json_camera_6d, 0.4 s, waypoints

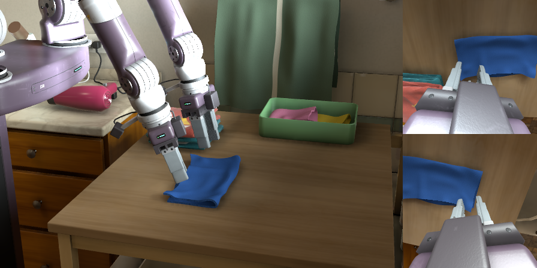R -46 81 1248, 35 87 35, 10 34 -93, 30. L 17 12 1415, 24 92 30, -46 38 -80, 39. Base. Camera 1383, -1 -94 -34
{"right": {"position": [-0.046, 0.081, 1.248], "rotation": [0.932, -0.361, -0.037, 0.096, 0.343, -0.934], "gripper": 0.030}, "left": {"position": [0.017, 0.012, 1.415], "rotation": [0.854, -0.054, -0.518, -0.462, 0.381, -0.801], "gripper": 0.039}, "base": [0.000, 0.000, 0.000]}

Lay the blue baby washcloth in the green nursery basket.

{"right": {"position": [-0.056, 0.076, 1.204], "rotation": [0.946, -0.309, -0.102, 0.031, 0.397, -0.917], "gripper": 0.030}, "left": {"position": [0.019, 0.014, 1.398], "rotation": [0.892, -0.019, -0.452, -0.415, 0.364, -0.834], "gripper": 0.045}, "base": [0.000, 0.000, 0.001]}
